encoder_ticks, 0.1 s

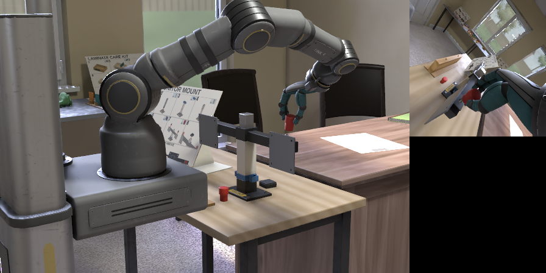R joints 42 56 52 74 9 72 -101, 527 49 249, 0 22 -97, -8 97 22, 20, tips 13 23 104, 20 56 105, 5 56 105. Torso joints 589. Base. Camera -418 -994 514, 53 82 -22, 83 -55 -2
2527,2687,2645,2887,2147,2863,893,20,13,23,104,20,56,105,5,56,105,589,0,0,2048

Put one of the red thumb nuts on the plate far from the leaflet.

2525,2694,2643,2883,2145,2862,890,5,15,38,100,19,48,103,5,49,102,589,0,0,2048
